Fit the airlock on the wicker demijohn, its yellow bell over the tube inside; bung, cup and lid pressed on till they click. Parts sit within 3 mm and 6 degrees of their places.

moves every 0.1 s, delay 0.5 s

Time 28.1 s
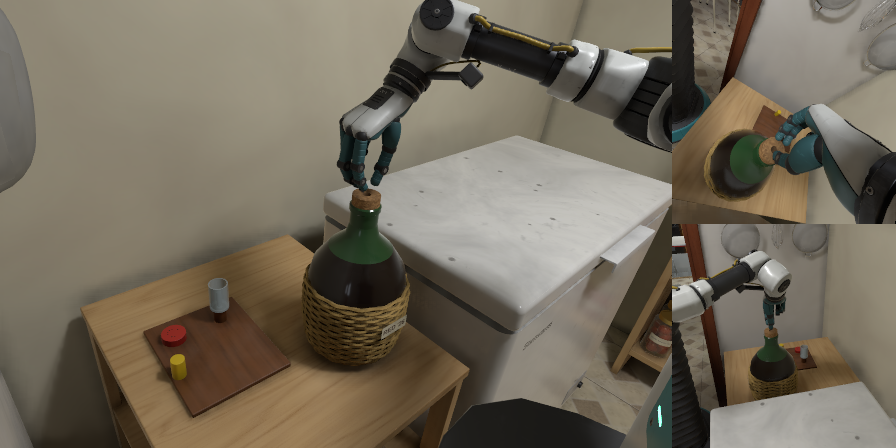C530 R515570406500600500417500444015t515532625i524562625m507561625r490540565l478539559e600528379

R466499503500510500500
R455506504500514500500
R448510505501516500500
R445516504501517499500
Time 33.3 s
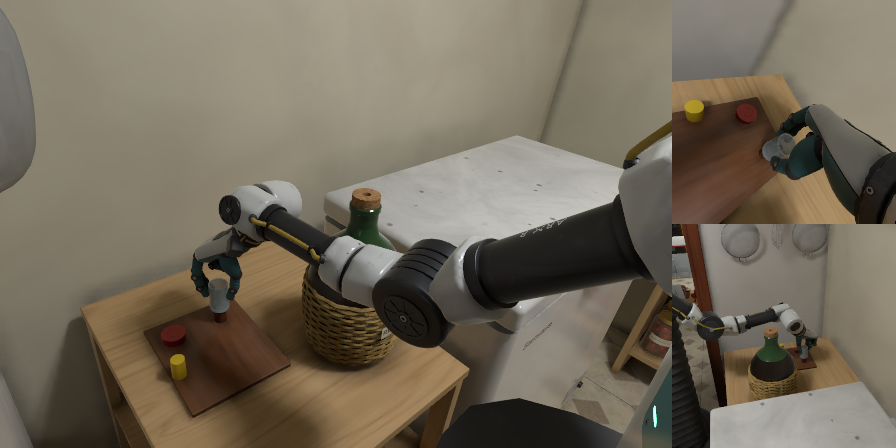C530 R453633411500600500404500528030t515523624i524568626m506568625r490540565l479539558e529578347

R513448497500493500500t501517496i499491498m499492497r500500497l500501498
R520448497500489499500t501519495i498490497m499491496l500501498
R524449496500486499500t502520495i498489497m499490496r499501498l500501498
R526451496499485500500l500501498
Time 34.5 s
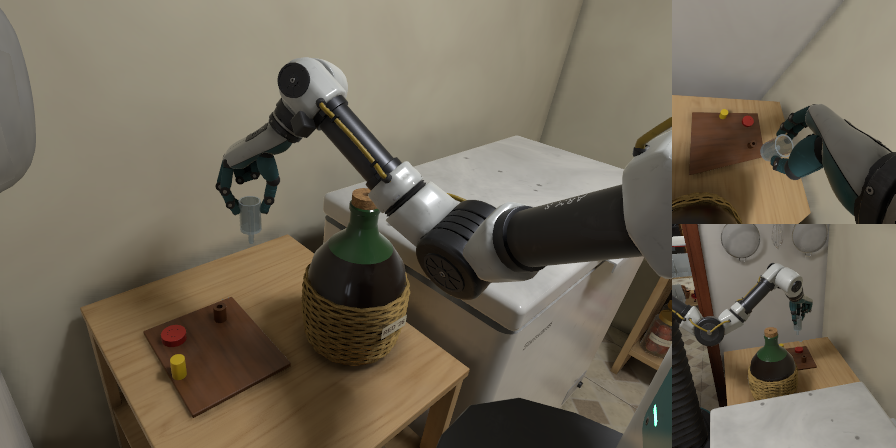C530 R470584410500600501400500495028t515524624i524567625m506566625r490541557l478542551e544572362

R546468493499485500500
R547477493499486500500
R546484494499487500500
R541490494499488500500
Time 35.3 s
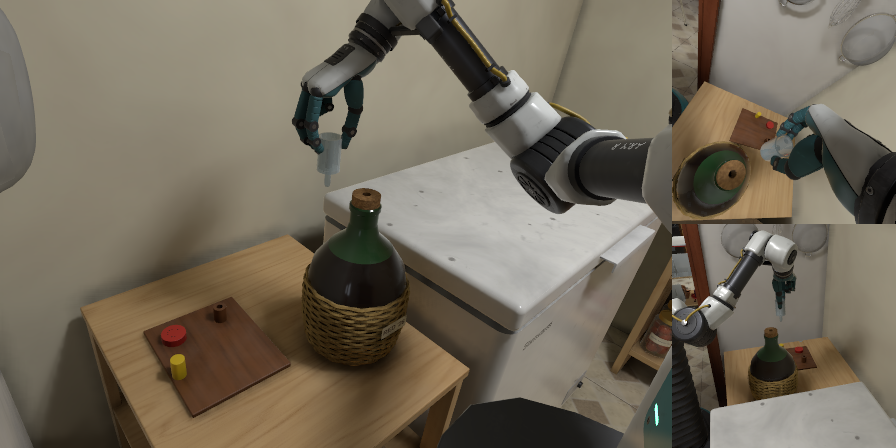C530 R502556407500600501411501454028t515524624i524567625m506566625r490543556l478542551e574549380

R502502499t501520495
hold
hold
hold
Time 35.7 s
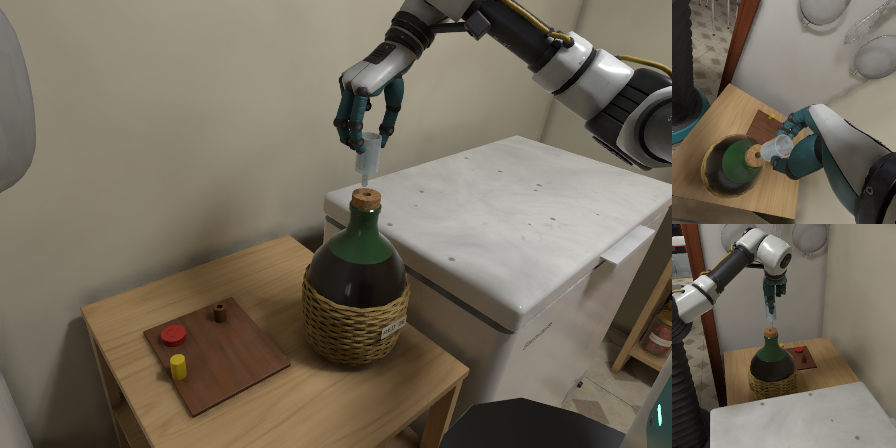C530 R515555406500600501417501444028t515524624i524567625m506566625r490543556l478542551e594533380

hold
hold
hold
R499499499499500500500
R499501499
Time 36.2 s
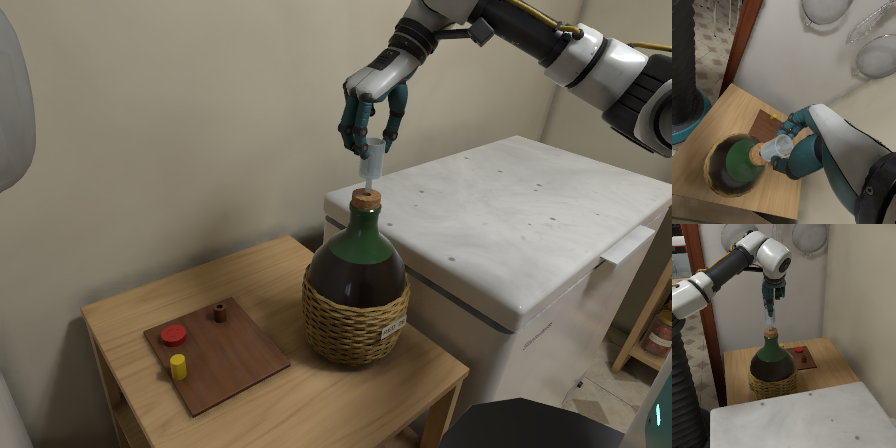C530 R516557406500600500417500444028t515524624i524567625m506566625r490543556l478542551e597528379

R499503499
R500504499
R500504498
R500504498
R500504499
R499504499
R499505499
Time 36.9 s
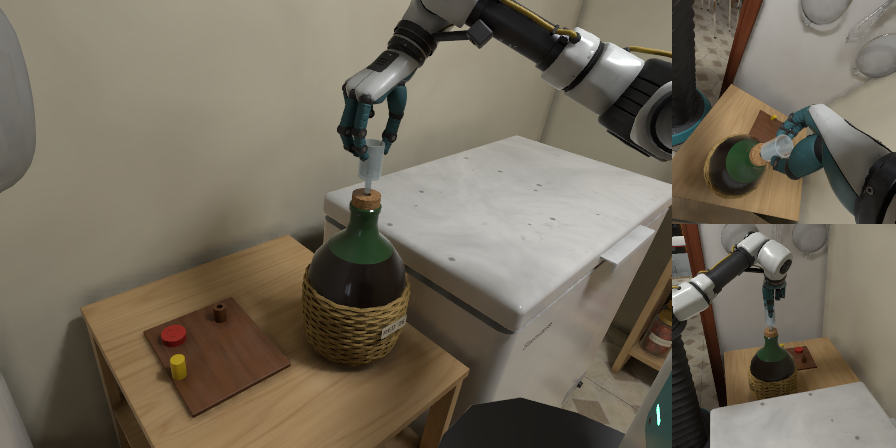C530 R515558406500600499417499444028t515524624i524567625m506566625r490543556l478542551e597530380

R500505498
R500504499
R500504499
R500504499
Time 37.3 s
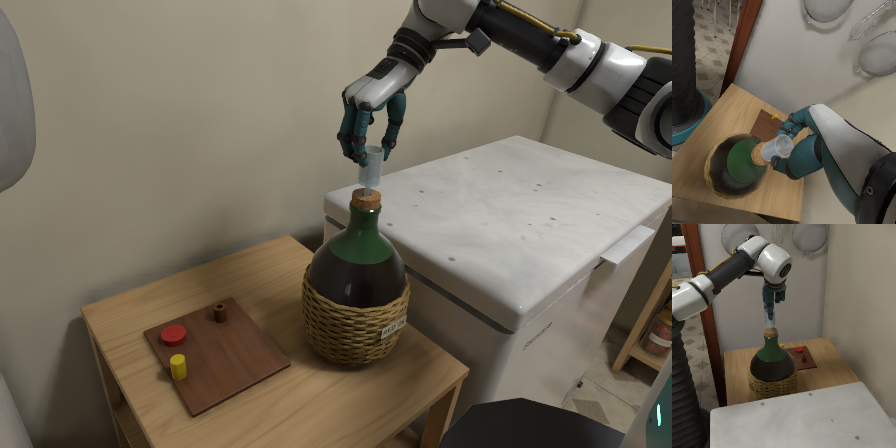C530 R515560406500600499417500444028t515524624i524567625m506566625r490543556l478542551e598529379

R500503498
hold
hold
hold
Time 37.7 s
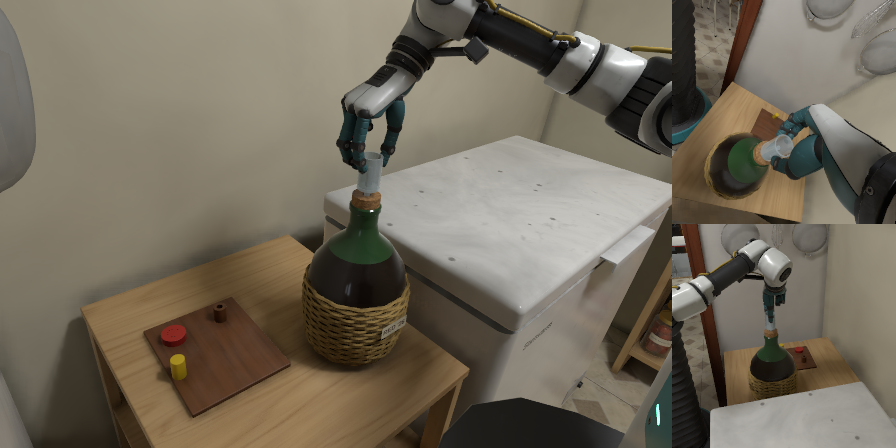C530 R515562406500600499417500444028t515524624i524567625m506566625r490543556l478542551e598529379

R500499499t502530490i498485495m500487495
R500501499t503535487i498482494m500484494
R500503499t503536486i497481494m500483493
R500504499t504536486
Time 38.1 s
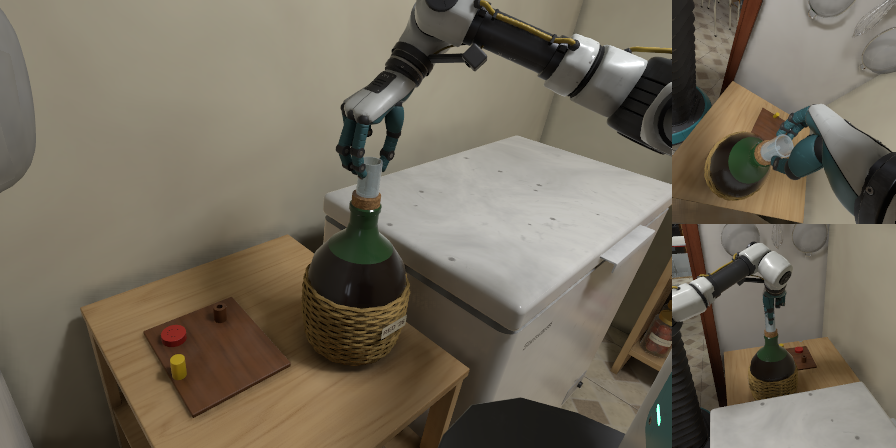C530 R515564406500600499417499444028t515524624i524567625m506566625r490543556l478542551e599528379

R500506499
R500508499
R499510500
R499511500
R499511500
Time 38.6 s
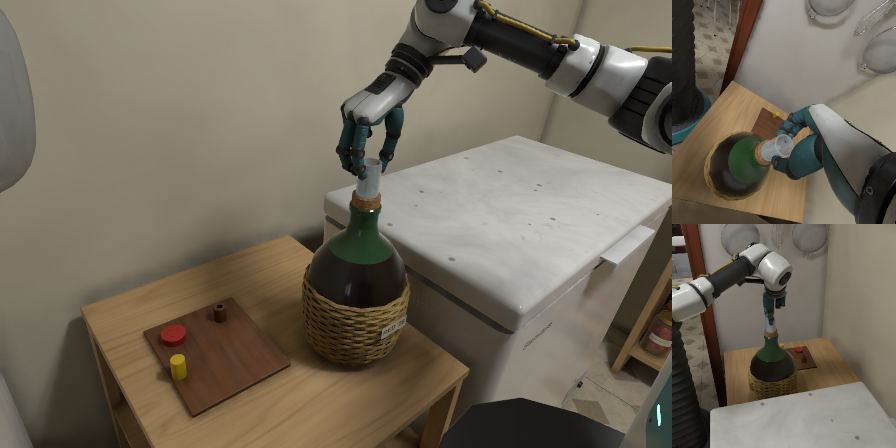C530 R515565406500600499417499444027t514524624i524567625m506566625r490543556l478542551e599528379

hold
hold
R500506499t504534488i498484495m499484494
R500502499t503528491i499487496m499487496
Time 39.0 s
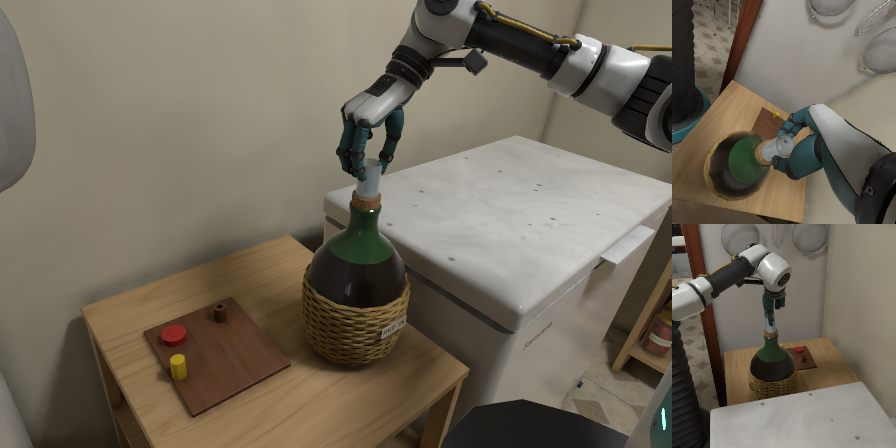C530 R515566406499600500417499444027t514525624i523567625m506566625r490543556l478542551e599528379

R499499499t503524493i499489497m500489497
R499496498t503521494i499490497m501490497
R500496498t502519495i498491498m500491497
Rt501517496i498492498m500492497
